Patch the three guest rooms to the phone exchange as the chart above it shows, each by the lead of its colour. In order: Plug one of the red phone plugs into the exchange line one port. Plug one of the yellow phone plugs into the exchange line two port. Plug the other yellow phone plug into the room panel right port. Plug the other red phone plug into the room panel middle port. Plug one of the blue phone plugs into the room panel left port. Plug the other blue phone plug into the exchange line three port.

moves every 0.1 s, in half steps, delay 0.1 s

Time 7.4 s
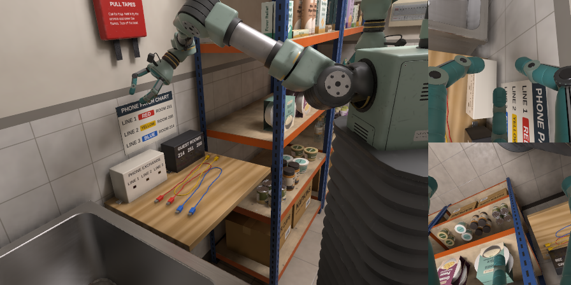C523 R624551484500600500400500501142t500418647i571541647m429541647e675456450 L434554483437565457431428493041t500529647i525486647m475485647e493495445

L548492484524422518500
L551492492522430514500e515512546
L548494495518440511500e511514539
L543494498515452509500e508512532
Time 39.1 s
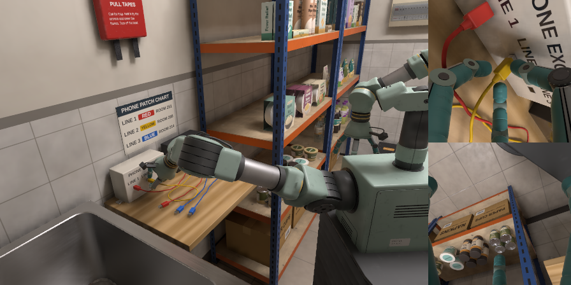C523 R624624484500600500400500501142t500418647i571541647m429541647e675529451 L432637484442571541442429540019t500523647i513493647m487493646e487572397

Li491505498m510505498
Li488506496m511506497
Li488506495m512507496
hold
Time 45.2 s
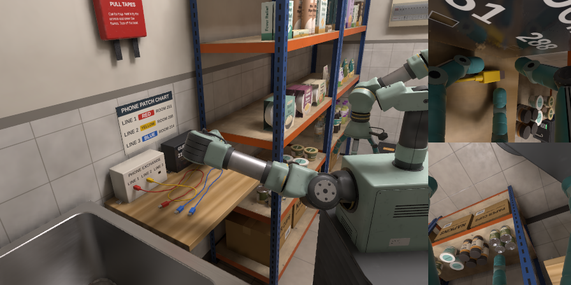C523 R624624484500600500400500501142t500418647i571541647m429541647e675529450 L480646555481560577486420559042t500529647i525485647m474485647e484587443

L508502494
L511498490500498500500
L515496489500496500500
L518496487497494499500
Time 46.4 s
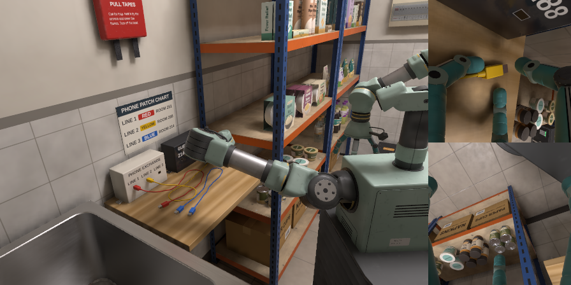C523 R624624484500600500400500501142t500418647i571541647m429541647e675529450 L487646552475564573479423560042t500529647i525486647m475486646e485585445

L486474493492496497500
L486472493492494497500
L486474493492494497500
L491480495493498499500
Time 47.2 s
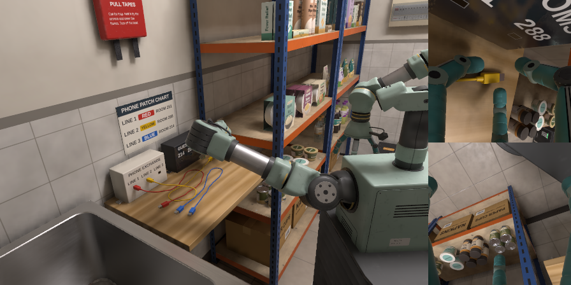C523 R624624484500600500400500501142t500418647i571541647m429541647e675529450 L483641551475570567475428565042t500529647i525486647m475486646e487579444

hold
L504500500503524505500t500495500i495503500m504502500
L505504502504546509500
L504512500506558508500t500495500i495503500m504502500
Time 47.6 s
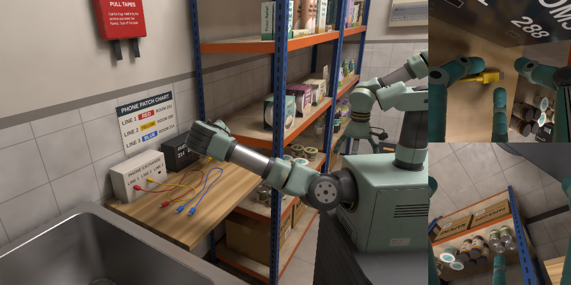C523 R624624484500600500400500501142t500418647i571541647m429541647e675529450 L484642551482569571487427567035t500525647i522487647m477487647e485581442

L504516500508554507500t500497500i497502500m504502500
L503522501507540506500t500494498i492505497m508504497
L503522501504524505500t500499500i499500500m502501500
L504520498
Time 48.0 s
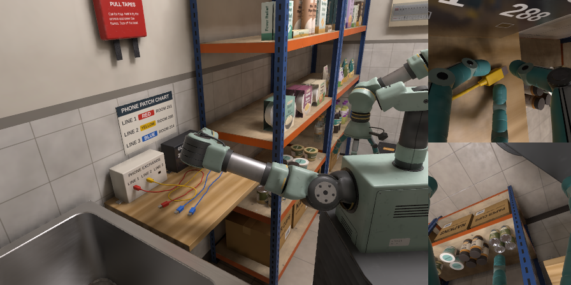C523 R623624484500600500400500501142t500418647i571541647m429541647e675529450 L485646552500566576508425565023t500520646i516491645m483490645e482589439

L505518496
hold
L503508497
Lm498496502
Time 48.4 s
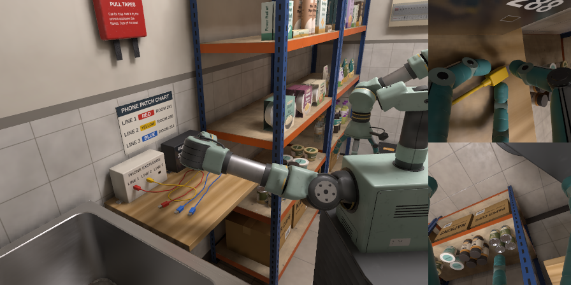C523 R624624483500600500400500501142t500418647i571541647m429541647e675529450 L485648552501565576509424565024t500522647i519491646m483493645e482590439

Lm497495502
Lm497494503
Li488505497m513505495
Li487506496m514506494
Li490505497m512505495
L501498497i493498498m508501497
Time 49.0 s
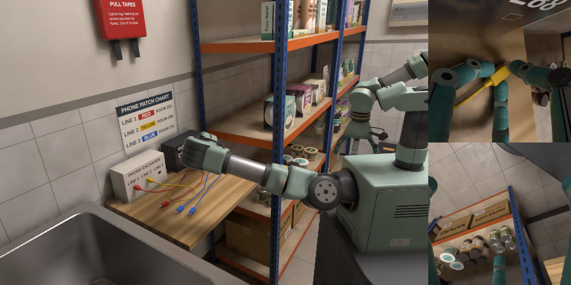C523 R624624484500600500400500501142t500418647i571541647m429541647e675529451 L485649552501565576509425565017t500522647i515496645m488497643e482590440

Li493496499m508499497
hold
Lm508500497
hold
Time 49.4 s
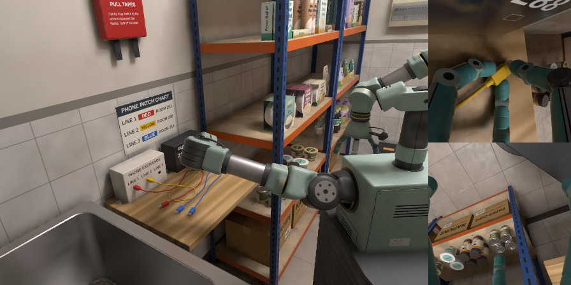C523 R624624483500600500400500501142t500418647i571541647m429541647e675529450 L485649552501565576509424565017t500522647i515495646m488496644e482590440

hold
hold
Li483506491m516506490
hold
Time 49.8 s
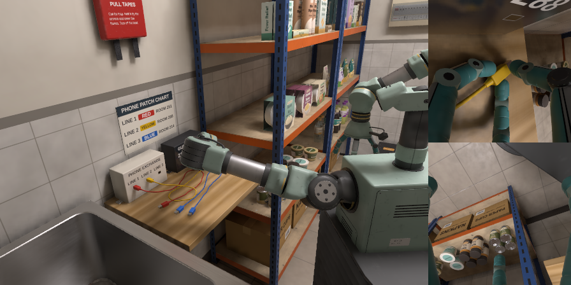C523 R624624484500600500400500501142t500418647i571541647m429541647e675529450 L485649552501565576509425565017t500522647i514495646m488497644e482590440

hold
Li485503492m517502491
hold
Lm517500492
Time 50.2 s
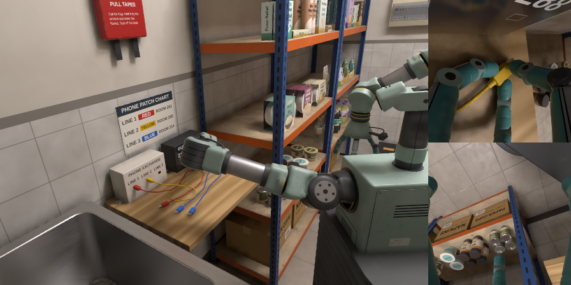C523 R624624484500600500400500501142t500418647i571541647m429541647e675529450 L485649552501565576509425565016t500522647i513497644m487500643e482590440

hold
hold
hold
L508486494
L513474490503498501500
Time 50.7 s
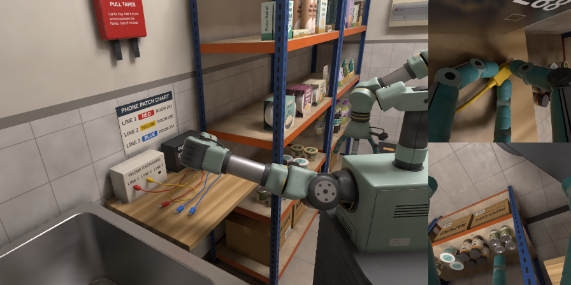C523 R624624484500600500400500501142t500418647i571541647m429541647e675529450 L485649552501565576509425565016t500522647i513497644m488500643e482590439

L524454480504492500500
L532442474506484499500
L532440474508472498500
L527446477513460499500
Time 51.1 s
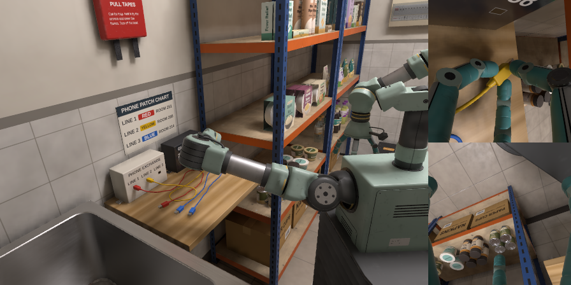C523 R624624483500600500400500501142t500418647i571541647m429541647e675529450 L489641548496563577504423563016t500522647i513497644m488500643e482586435

L518454483513448499500
L511462490510436498500
L502470499503428497500
L495482504497424493500
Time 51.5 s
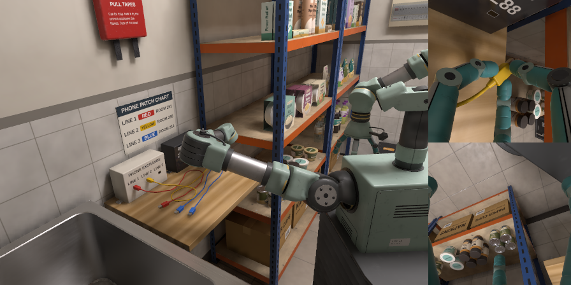C523 R623624483500600500400500501142t500418647i571541647m429541647e675529450 L491633546469558575482419555016t500522647i513497644m488500643e486579440

L489492510490428489500
L482502513487436486500
L477508517488450484500
L474514516489464485500
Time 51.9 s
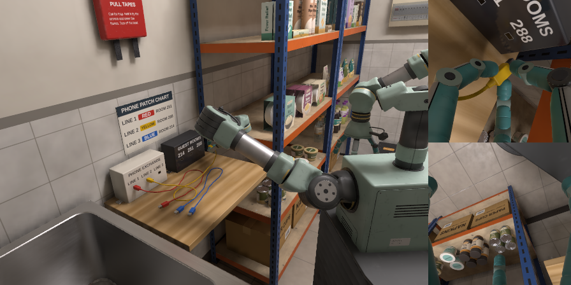C523 R624624484500600500400500501142t500418647i571541647m429541647e675529450 L488633547444566551453425545016t500522647i513497644m488499643e498570457

L476516515493478490500
L483514510
L490508507499498498500
hold
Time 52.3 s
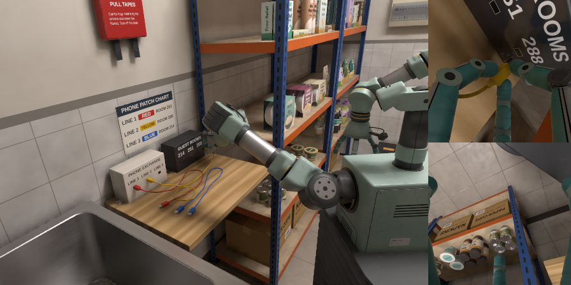C523 R623624484500600500400500501142t500418647i571541647m429541647e675529450 L483637550442571541442430541016t500522647i513497644m488499643e500571462

hold
hold
hold
hold
L498496501497492503500
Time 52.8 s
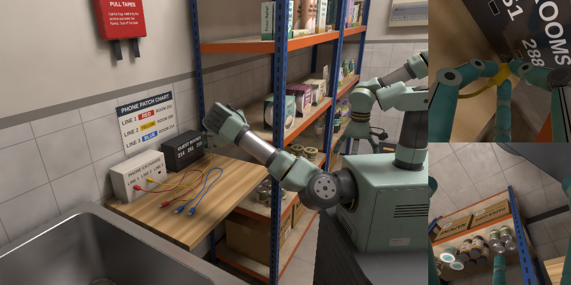C523 R624624484500600500400500501142t500418647i571541647m429541647e675529450 L483637551443571541442430542016t500522647i513497644m488499643e500571462

L494496507496486506500
L493496510494486507500
L493496508495490504500
L494500507
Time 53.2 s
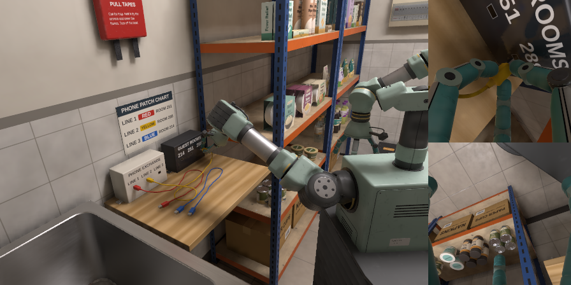C523 R624624484500600500400500501142t500418647i571541647m429541647e675529450 L481637552437570534441429539016t500522647i513497644m488499643e505571467

L494502507
L494502507497498503500
L494496505495500504500
L495494503502500499500
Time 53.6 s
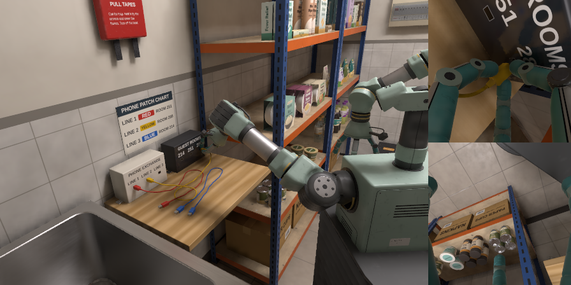C523 R624624483500600500400500501142t500418647i571541647m429541647e675529450 L480638554436570531442429540016t500522647i514497644m488499643e506572470

L494494501510500493500
L494494501509500496500
L495496503501500502500
L497496503
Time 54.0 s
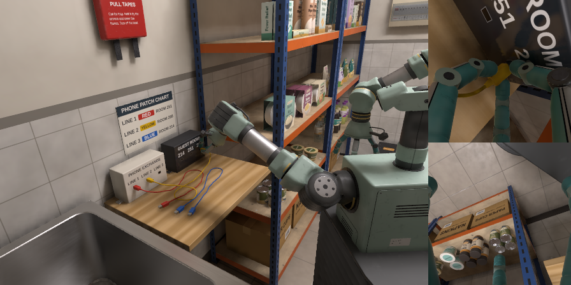C523 R624624483500600500400500501142t500418647i571541647m429541647e675529450 L479637554437570533441429538016t500522647i514496645m489498643e505572468

L497496503497500503500
hold
hold
hold
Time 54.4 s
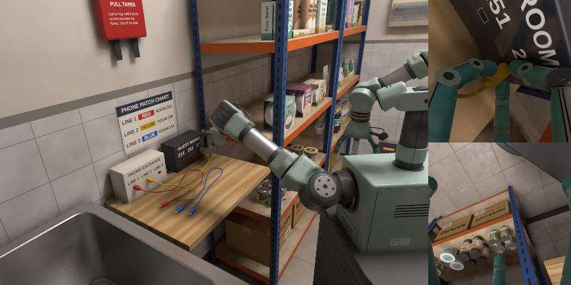C523 R624624483500600500400500501142t500418647i571541647m429541647e675529450 L479637554437570533441429539015t500521646i514496645m489498643e505572469

L499498498i492502496m508501496
Lt500501500i499500500m501500500
L500498496502502499500t500502500i501499500m499499500
L504496494502504499500t500503500i502499500m498499500
L507496490504508498500
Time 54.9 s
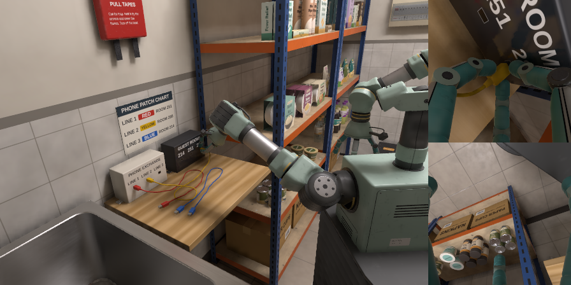C523 R624624484500600500400500501142t500418647i571541647m429541647e675529450 L479637554437570534441429539019t500522646i517496645m487497643e505572468

L512496488505510496500m499499500
L514496487506512495500t500500501
L515496489505510496500t500498500
L510496493
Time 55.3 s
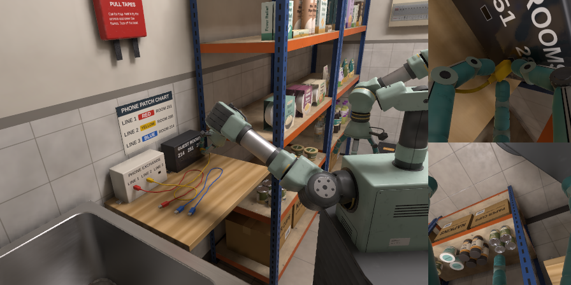C523 R624624483500600500400500501142t500418647i571541647m429541647e675529450 L481637553442570540442429541021t500523647i517495645m486496643e501572464

Li501498500m498498500
Lt500501500i502496501m496496502
Lt500501500i502495501m495494502
Li502496501m496495502
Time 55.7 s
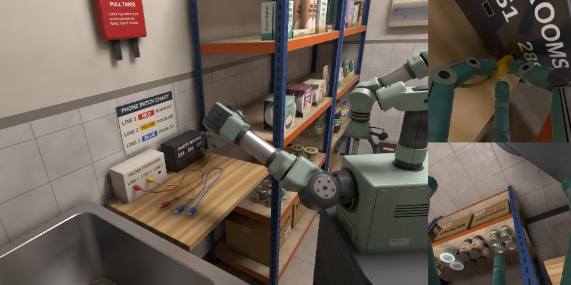C523 R624624484500600500400500501142t500418647i571541647m429541647e675529450 L481637552442571541442429541025t500523646i518492645m483493645e501572463

Li501497501m497496502
Li492503501m508503501
Lm508504501
Li491505500m509505500
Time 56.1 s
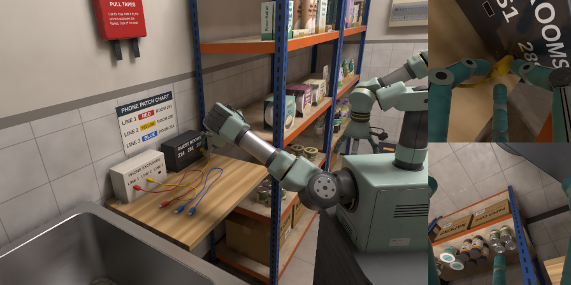C523 R624624484500600500400500501142t500418647i571541647m429541647e675529450 L481637552442571541442429541021t500523646i515492647m486492647e501572463

Li489506497m510506497
Li489506496
Li488507495m511506495
Li490506496m513506494
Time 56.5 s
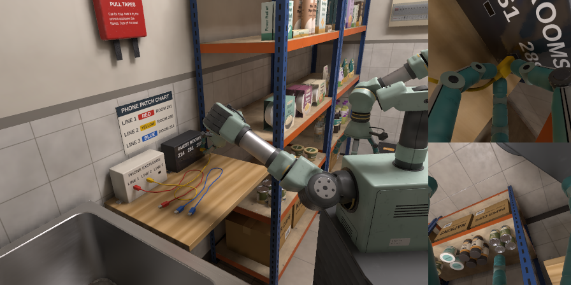C523 R624624483500600500400500501142t500418647i571541647m429541647e675529450 L482638552442571541442429541014t500523646i510495647m490496646e501572463

Lm514505494
Lm516504493
Lm517504490
Lm519503489
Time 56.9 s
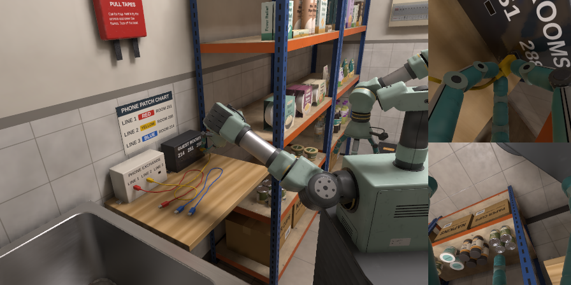C523 R624624483500600500400500501142t500418647i571541647m429541647e675529450 L482637552442571541442429541012t500523646i511497648m493497646e501572463

hold
hold
hold
L495496503
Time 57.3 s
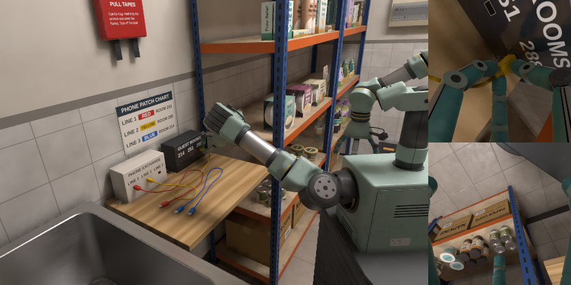C523 R624624483500600500400500501142t500418647i571541647m429541647e675529450 L482637552442571541442429541012t500523646i512497648m495496646e501572463

L489494505
L485492507
L482492508
L481494511m501507497
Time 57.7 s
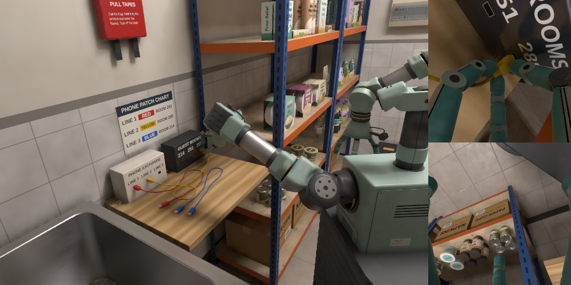C523 R624624483500600500400500501142t500418647i571541647m429541647e675529450 L481637552443571541442430541014t500523646i513494649m496493646e501572463

L479496512m501512495
L482498513m503517493
L485500511m508519490
L488496508m509520490
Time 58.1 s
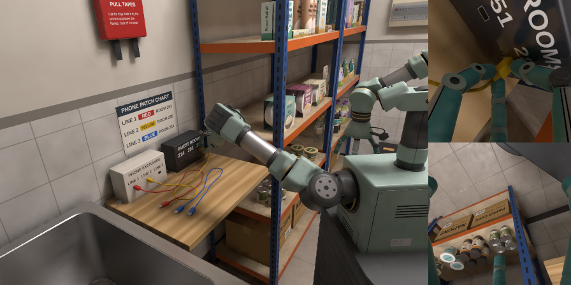C523 R624624483500600500400500501142t500418647i571541647m429541647e675529451 L480637553443572540442430542014t500523646i509493648m491494646e501573464

L489496505
L495496503
L499494498503500503500
hold
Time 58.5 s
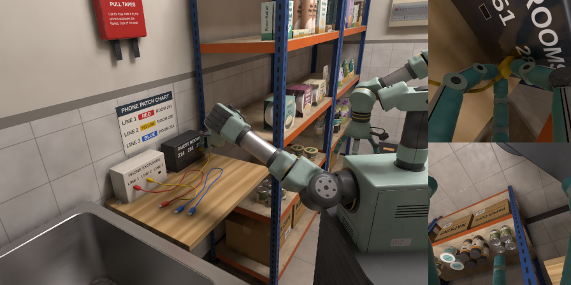C523 R624624484500600500400500501142t500418647i571541647m429541647e675529451 L480638553443571540442430542012t500523646i509496647m490498645e501573464

hold
Lm511498498
Lm516496496
L496492502m517495496
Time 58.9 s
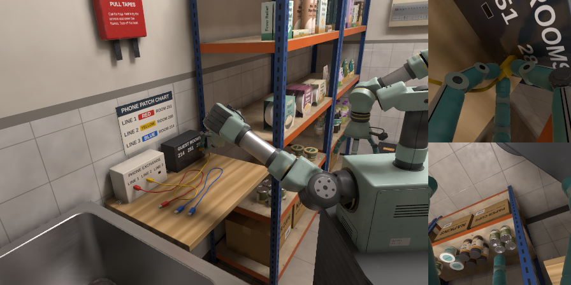C523 R624624483500600500400500501142t500418647i571541647m429541647e675529450 L480637553442571541442430541013t500523646i509495648m491496647e501572463

L500496500t500502500i514491498m485490499
L503500497500500500500t500506500i519489496m477488498
L506500495i521488496m474488498
L508496494i510495500m488495500
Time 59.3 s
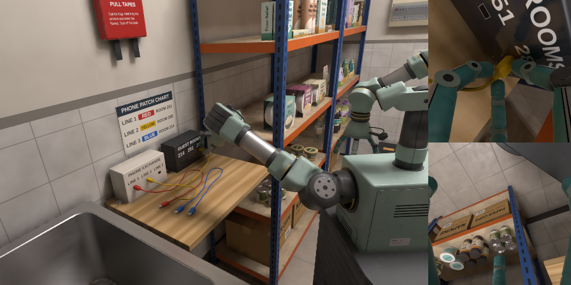C523 R623624484500600500400500501142t500418647i571541647m429541647e675529450 L480638553443571541442430541035t500527646i522487645m479487646e501572463

L510488493i501500501m499500501
L513482490i497502502m504502501
L514470483i497502501m504502501
L514456474
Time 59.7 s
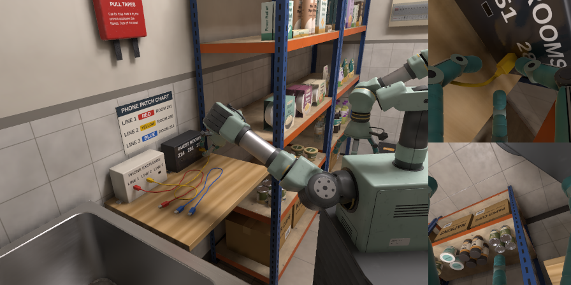C523 R624624484500600500400500501142t500418647i571541647m429541647e675529450 L482635551442571541442429541044t500529646i526485646m474485646e501570462

L509446454500498500500
L500440428500496500500
L486442398500492500500
L474448378498488501500
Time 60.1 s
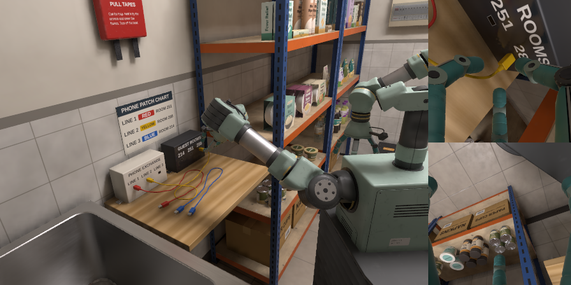C523 R624624484500600500400500501142t500418647i571541647m429541647e675529450 L482625539442571540441429540042t500529646i525486646m475485647e498565450

L464458365498482501500e461492392
L459466363500478500500
L456476362501468502500
L453484361499456503500
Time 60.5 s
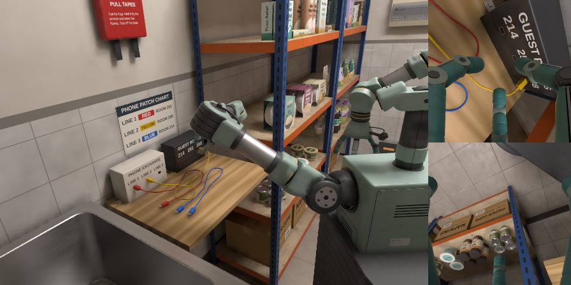C523 R623624483500600500400500501142t500418647i571541647m429541647e675529451 L475619514437570532437429531042t500529646i525486646m475485647e491564429

L453490365499444503500
L455494373498432501500
L455500384498424501500
L458504396498422501500
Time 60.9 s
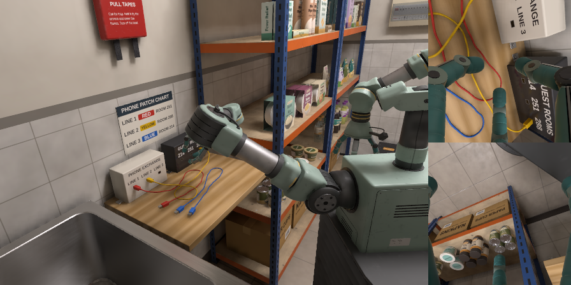C523 R624624483500600500400500501142t500418647i571541647m429541647e675529451 L467618491429570509430429508042t500529646i525486646m475485647e493560419

L461510406499422503500
L462514412499420503500
L461522415498426501500
L461530416498438501500
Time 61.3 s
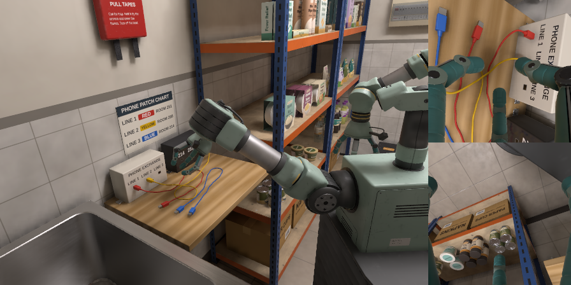C523 R624624484500600500400500501142t500418647i571541647m429541647e675529451 L459621473434570473436428473042t500529646i525486646m475485647e494558422

L468544427498456501500
L477554447
L484562470
L490562493
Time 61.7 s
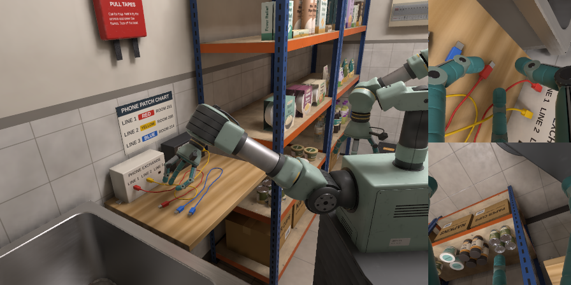C523 R624624483500600500400500501142t500418647i571541647m429541647e675529451 L453632460442570457444428458042t500529646i525486646m475485647e490564420

L490554511
L482540524
L481524526
L485508520
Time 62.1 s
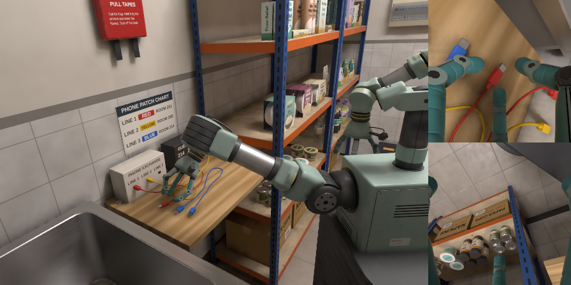C523 R624624484500600500400500501142t500418647i571541647m429541647e675529451 L450641463442569457444428459042t500529646i525486646m475485647e487570424

L492500512
hold
hold
L502496499
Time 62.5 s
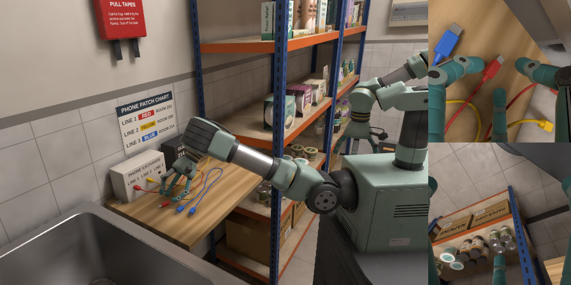C523 R624624483500600500400500501142t500418647i571541647m429541647e675529451 L449641465442569457444428459042t500529646i525486646m475485647e486571426

hold
L499498498500498500500t500497500i497502500m504502500
L491506495500490500500t500496500i496502500m504503500
L484516494500484500500t500496500i496502500m504503500
L484524494500484500500t500496500i496502500m504503500
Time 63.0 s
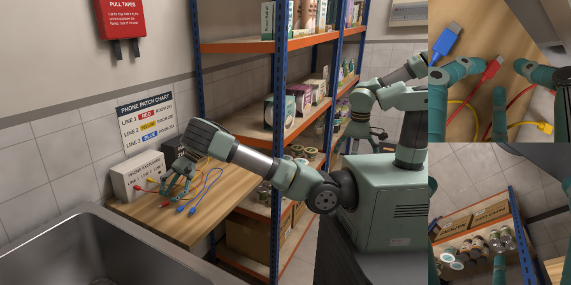C523 R624624483500600500400500501142t500418647i571541647m429541647e675529451 L447644465445569453447428455033t500525646i522488646m479488647e486573428

L489528494500488500500t500496500i496502500e485534511
L496526495t500497499i495502498m505503498e487530506
L500522496t500489496i485508493m515509493
L501512497501500502500t500497499i496502498m505502498
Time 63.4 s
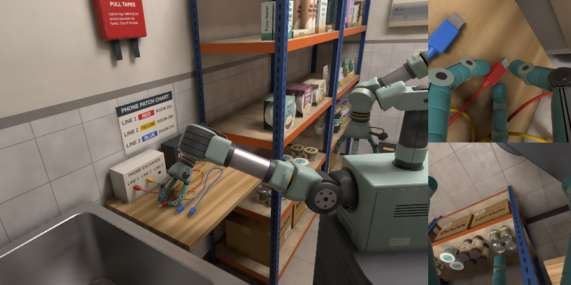C523 R624624483500600500400500501142t500418647i571541647m429541647e675529451 L445649464447569451449428453015t500517644i514493643m487494644e484578429

Lt500492497i491505496m510505495
L501500497t500505503i505495504m495495503
Li505494504m494494503
Li506493505m493492504
